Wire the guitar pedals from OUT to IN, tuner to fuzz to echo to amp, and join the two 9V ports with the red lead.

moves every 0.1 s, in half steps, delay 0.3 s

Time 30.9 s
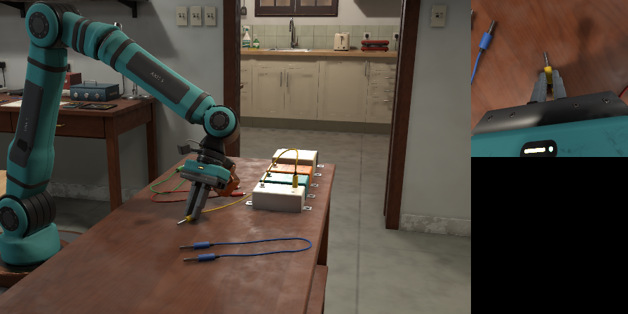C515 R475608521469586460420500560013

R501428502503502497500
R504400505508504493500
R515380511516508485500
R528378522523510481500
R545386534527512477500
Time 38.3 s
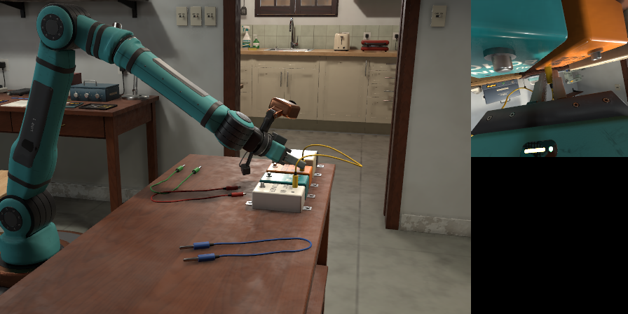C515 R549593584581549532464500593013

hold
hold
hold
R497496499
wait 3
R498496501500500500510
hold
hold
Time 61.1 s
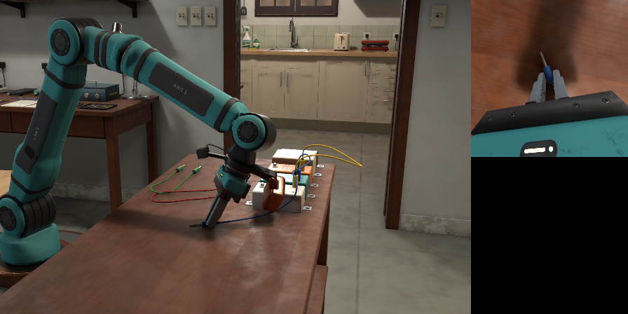C515 R487608512457590493484500599015

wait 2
R498482501
R498462501
R501428502500502496500
R505400507501504491500
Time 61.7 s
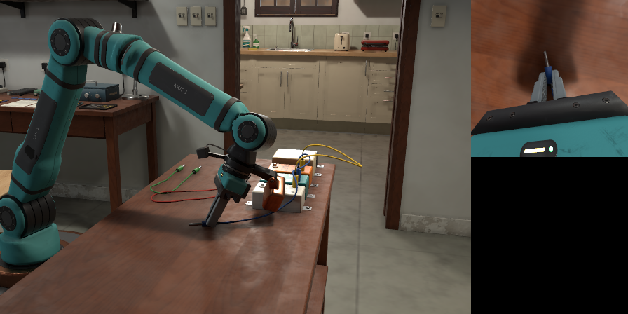C515 R487608512457590493484500599013

R513382517504508481500
R527378530504512473500
R541384544504514466500
R552396557503516463500
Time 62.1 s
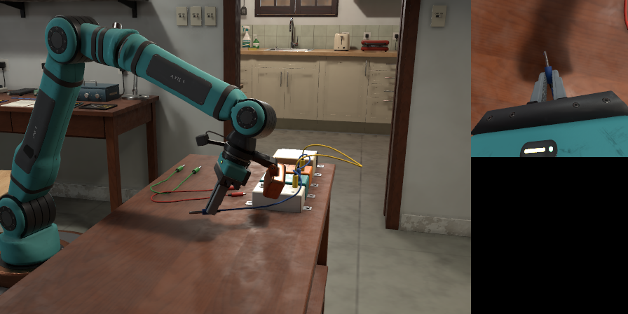C515 R487596513460591494485500599013

R563408568502516461500
R570420576501516459500
R577430582501516457500
R580438585501516457500
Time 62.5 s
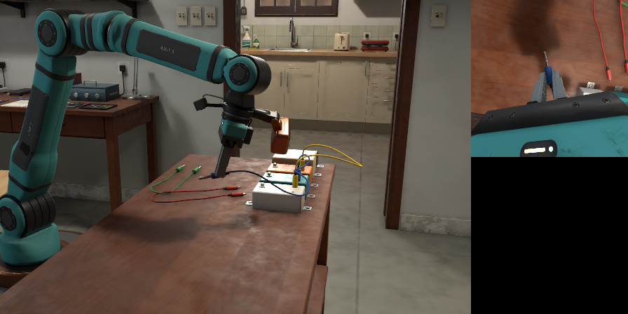C515 R494578519475597498492500600013

R581444589499518458500
R584450590499518458500
R584452590497516458500
R586454589497516458500
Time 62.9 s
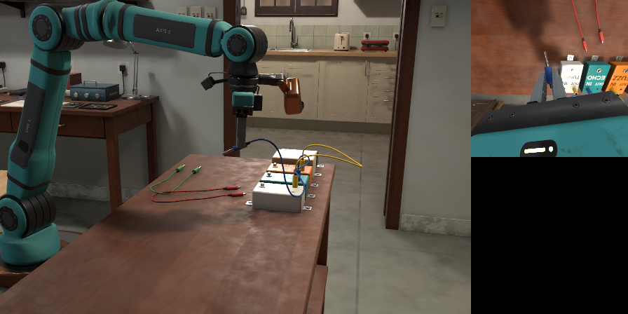C515 R508564535503600499504500600013

R586454589495516459500
R586452589492516458500
R584452590491516459500
R584452590491516459500
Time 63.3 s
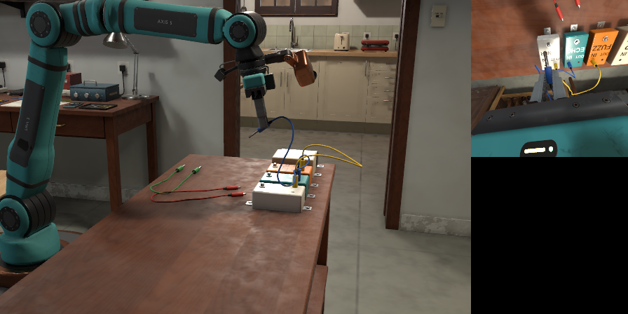C515 R521557549523597497513500599013

R584454590491516459500
R585456592491516459500
R583462592489516459500
R579470594487516462500
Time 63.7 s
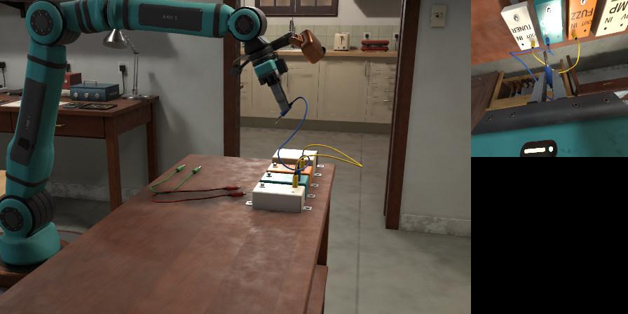C515 R538548566547587488524501597013

R566490593486514465500
R548510586487512466500
R520538563488512468500
R494558539489510472500
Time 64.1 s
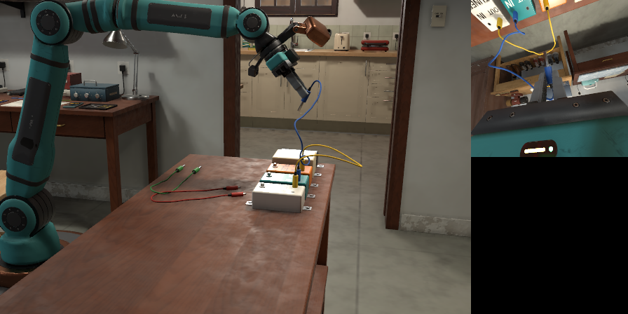C515 R552543582564573477534500594013

R477566519491508476500
R476566509492508479500
R479564506493508481500
R484568502492508484500
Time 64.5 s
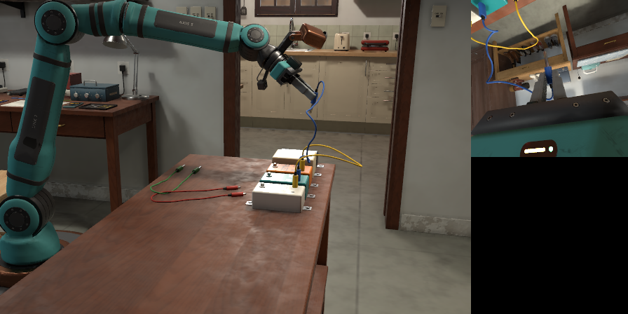C515 R556548592573560468540501592013

R485574501492506486500
R487582501493506488500
R490590502
R494590500498504494500
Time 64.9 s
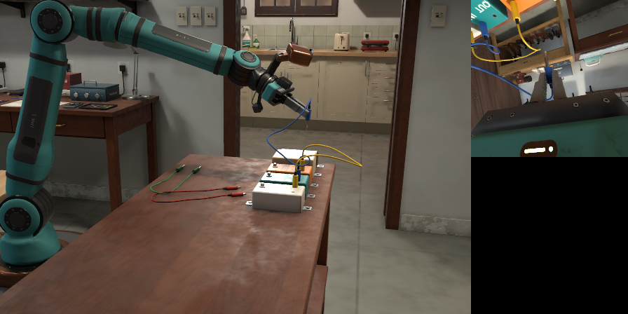C515 R553560593578549462544500590013

R496572500
R497550499
R497526499
hold
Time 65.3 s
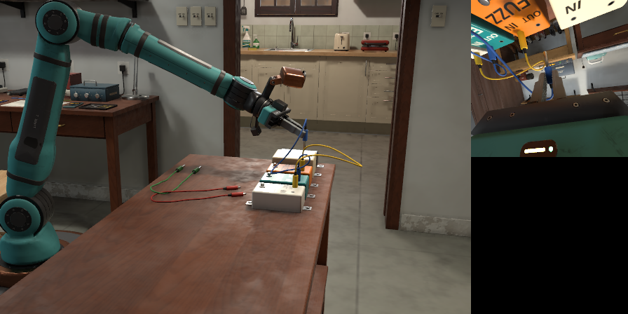C515 R552575594580544458546500589013

hold
hold
hold
hold
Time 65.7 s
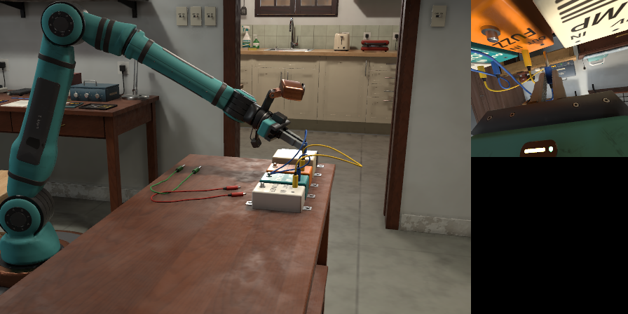C515 R552583593580543458547500588013

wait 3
R496498501
R497502499
R497506499
R497508497
R497508497
R497508499
R497508499
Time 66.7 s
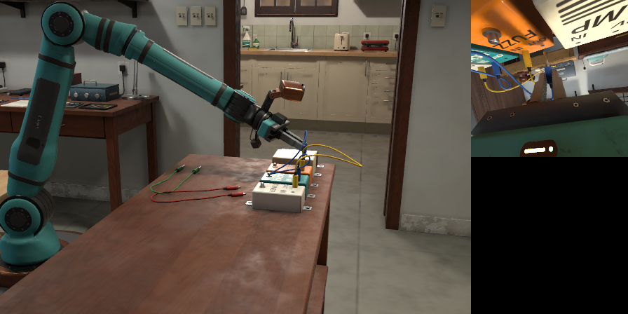C515 R552583593580543458547500588013

R498508501
R497508499
R497508499
hold
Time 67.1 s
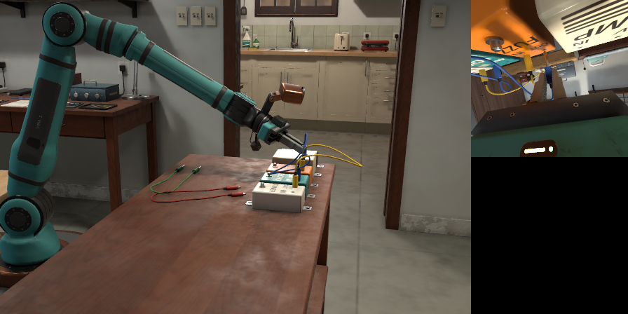C515 R551585593580543458547500588013

R498502501
R498498501
hold
hold
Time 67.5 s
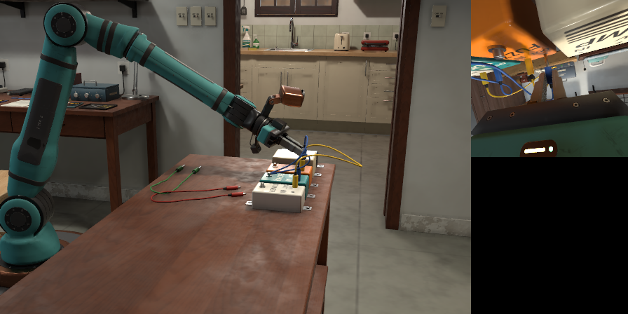C515 R551587593580543458547500588013

R497506499
R497516499
R497528499
R498532501
R498534501
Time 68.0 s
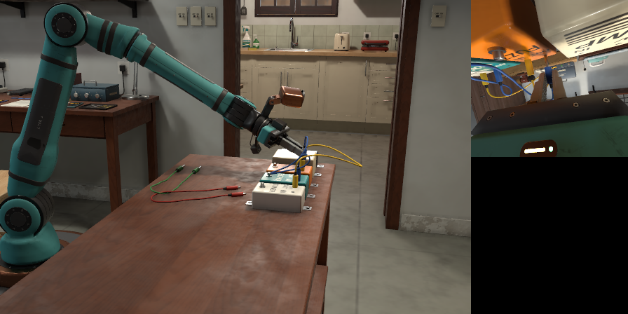C515 R551588593580543458547500588013

R498534501
R497528499
R497522499
hold
